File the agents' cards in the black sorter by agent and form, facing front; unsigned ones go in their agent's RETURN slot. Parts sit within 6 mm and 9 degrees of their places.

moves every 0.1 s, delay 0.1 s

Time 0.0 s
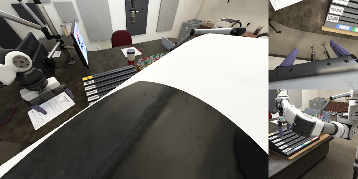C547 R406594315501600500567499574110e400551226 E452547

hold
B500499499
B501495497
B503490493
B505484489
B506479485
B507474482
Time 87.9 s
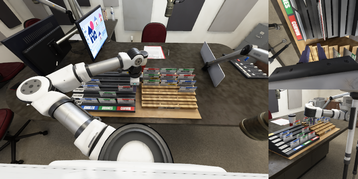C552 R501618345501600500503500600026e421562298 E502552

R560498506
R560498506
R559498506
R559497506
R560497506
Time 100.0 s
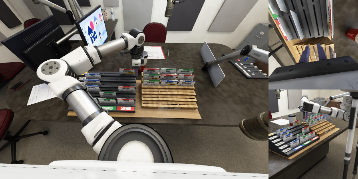C552 R506608370501600500503500600026e435555314 E502552

R555508494501500500500
R552510494
R541513495
R527516497
R512517499
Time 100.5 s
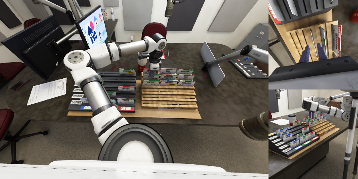C552 R528614368500600500503500600026e448555326 E502552

R504514500
R500508500
R499503500
hold
hold
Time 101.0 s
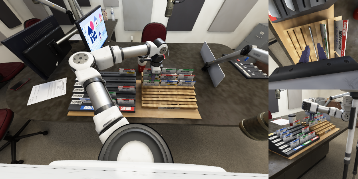C552 R529618368501600500503500600026e449557326 E502552

hold
R500508500
R500517499
R500523499
R499522500
R499516500
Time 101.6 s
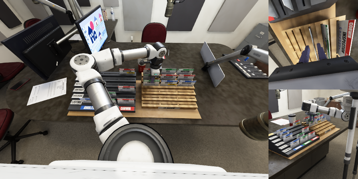C552 R529624367501600500503500600026e448561327 E502552

R500510500500501500474
R500504500
R500502500
hold
hold
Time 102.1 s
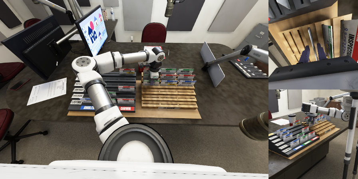C552 R529628367501600500504500600026e448562327 E502552

hold
hold
hold
hold
R500491500
R500479500
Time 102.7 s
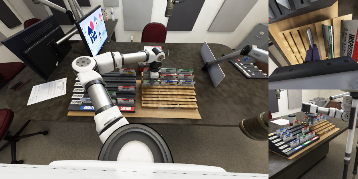C552 R529628367501600500504500600001e448562327 E502552

R500466500
R497458499
R486456498
R473459497
R460467495
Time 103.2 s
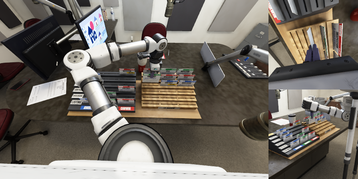C552 R524608367501600501504499600001e445552322 E502552

R452476494
R447484494
R446488494
R445490494
R445490494499500500500
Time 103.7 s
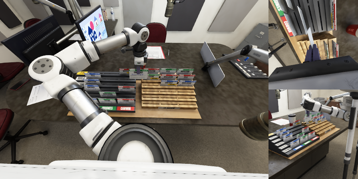C552 R501600364501600501504499600001e432550309 E502552

R445491494
R445490494
R445491494
R445492494
R445496494e486499467
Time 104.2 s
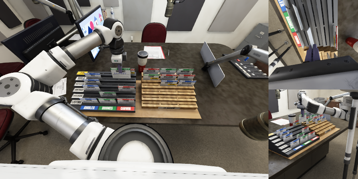C552 R470594361502600500504500600001e418553289 E502552

R446501494e489494467
R454513495e490500472
R464526496
R479542498
R491550500
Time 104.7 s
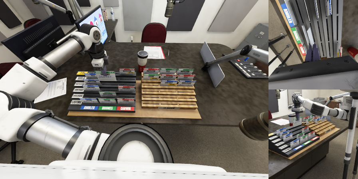C552 R450601358501600500504500600001e414554277 E502552

R499549500500499500500
R500542500
R500530500
R500519500
R501509500
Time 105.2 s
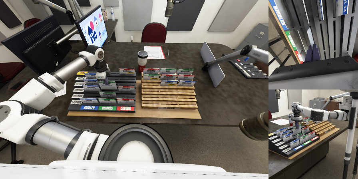C552 R450622358501600500503500600001e411564276 E502552

hold
R500500500
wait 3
R500503500500500501500
R499506500
R499507500
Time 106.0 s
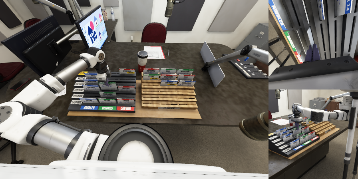C552 R450623358501600500503500600001e411566276 E502552

R499507500
R500509500
R500512500
R500514500
R500514500
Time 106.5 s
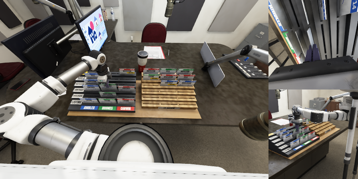C552 R449628358501600500503500600001e411567276 E502552

R500512500
R500509500
hold
hold
R500502500500500500525
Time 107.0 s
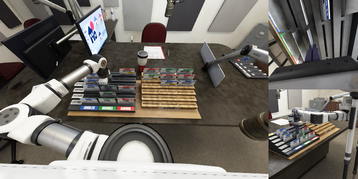C552 R449633358501600500503500600001e411570276 E502552

hold
hold
hold
hold
hold
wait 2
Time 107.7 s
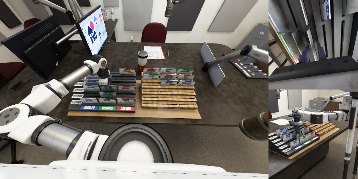C552 R449633358501600500503500600026e411570276 E502552

R500490500
R501479500
R501466500
R505459500
R516458501
R530463502
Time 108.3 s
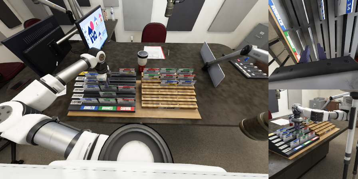C552 R450622358501600500503500600026e411564276 E502552

R543474503
R551485504
R556493504
R557497504
R557499504500501500500
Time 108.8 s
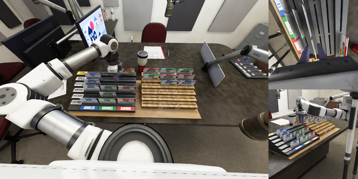C552 R471610360500600500503500600026e417556288 E502552

R557500504
R557500504
R556500504
R556499504
R557499504
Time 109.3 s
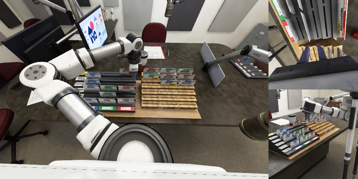C552 R502609362500600500504500600026e432552310 E502552

R557499504
R557500504
R557499504
R557499504
R557500504
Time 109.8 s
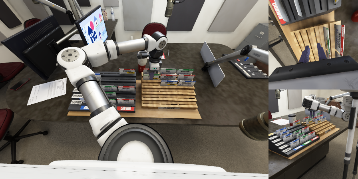C552 R531609364500600499504501600026e452550326 E502552

R557501504
R556504504
R552508504
R539515503501500499500
R524519502
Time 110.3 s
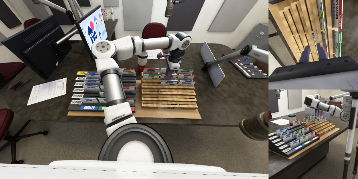C552 R556611366500600499504501600026e471550335 E502552

R510519501
R503516500
R500509500
hold
hold
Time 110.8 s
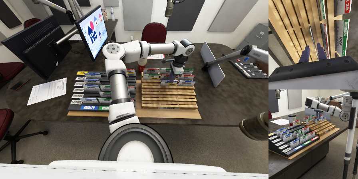C552 R562619366500600500504500600026e476554338 E502552

R499508500
R499517501500499500500
R499522501
R500520501
R500515500
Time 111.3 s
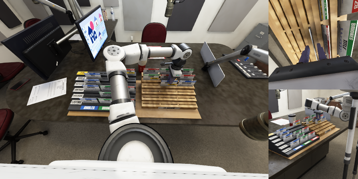C552 R562626367500600500503500600026e476558339 E502552

R500510500500500500474
R500505500
hold
R500501500
hold
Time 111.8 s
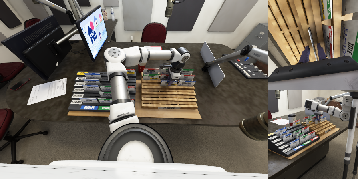C552 R562629366500600500503500600021e476559339 E502552

hold
hold
hold
hold
R500490500
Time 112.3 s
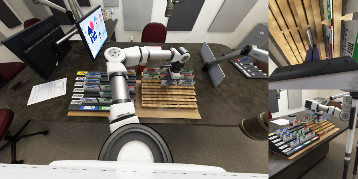C552 R562629367500600500503500600001e476559339 E502552

R500478500
R499464500
R497456500
R488452502
R477454504e483483490
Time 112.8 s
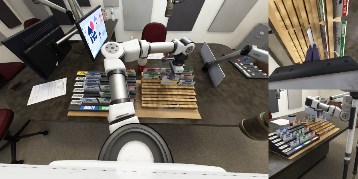C552 R560611367500600500503500600001e475551337 E502552

R463462506
R453472508
R447482509
R444488510
R443493510
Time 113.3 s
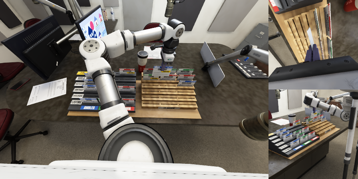C552 R540598370501600500503500600001e462547330 E502552

R443496510
R443498510
R443499510
R442500510
R442500510
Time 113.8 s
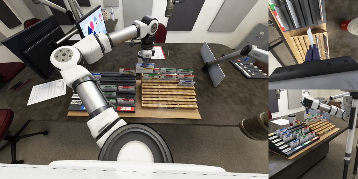C552 R509597376501600500503500600001e440549317 E502552

R443499510
R443499510
R443499510
R442499510
R443499511
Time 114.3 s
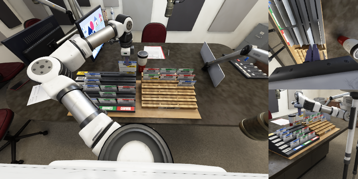C552 R480596381501600500503500600001e429552307 E502552

R443499511
R443499510
R443499510
R443499510
R443500511
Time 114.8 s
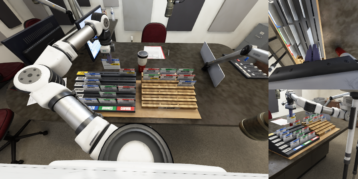C552 R451596386501600500503500600001e425554301 E502552

R443503511
R443506510
R445511510
R449516509
R463523507
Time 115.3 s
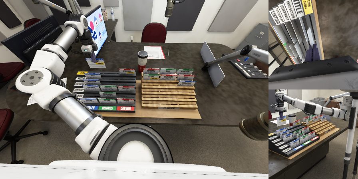C552 R423600391501600500502500600001e424557302 E502552

R477527505
R491524503
R497518501
R500509500500500500500
hold
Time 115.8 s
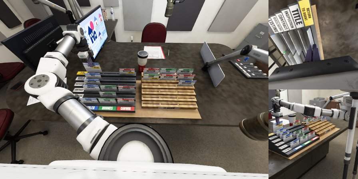C552 R417610392500600500503500600001e424561302 E502552

hold
hold
R501503500
R501506501500501501500
R501507500
R501507500
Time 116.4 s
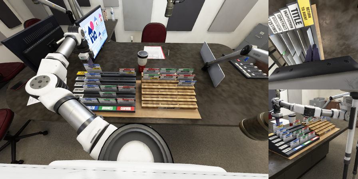C552 R417612392500600500503500600001e423562302 E502552

R500509500
R499512500
R499514500
R500514500
R500512500
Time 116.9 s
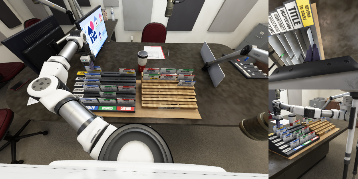C552 R417617392500600500504500600001e423565302 E502552

R500509500
hold
hold
R500501500
hold
hold
R500502500500500500525
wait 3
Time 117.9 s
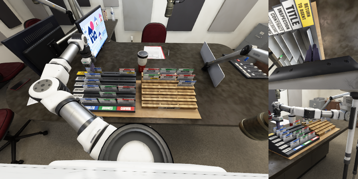C552 R417620392500600500503500600001e422567302 E502552

hold
hold
hold
hold
hold
R500490500
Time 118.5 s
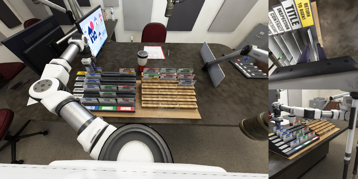C552 R417621392500600500504500600026e422567302 E502552

R500478500
R501463500
R504457500
R516461498
R531471495
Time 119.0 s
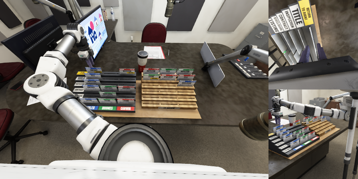C552 R418606392500600500503500600026e424561302 E502552

R545485493
R554496492
R558503492
R559504491
R559504491
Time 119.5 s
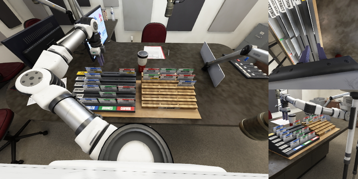C552 R445601388500600500503500600026e424556301 E502552

R560504491
R560505491
R559505491
R558504491
R559504492
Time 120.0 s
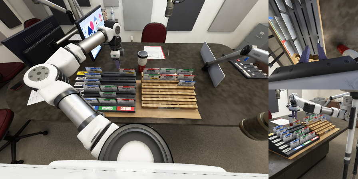C552 R472603384500600500503500600026e427555305 E502552

R560504492
R559504492
R559504491
R559504491
R559504491
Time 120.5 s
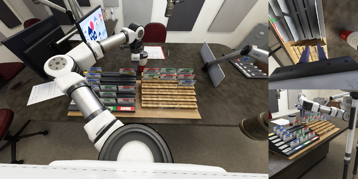C552 R502605380500600500503500600026e436554315 E502552

R559504491
R559503491
R559503492
R559503492
R559504492
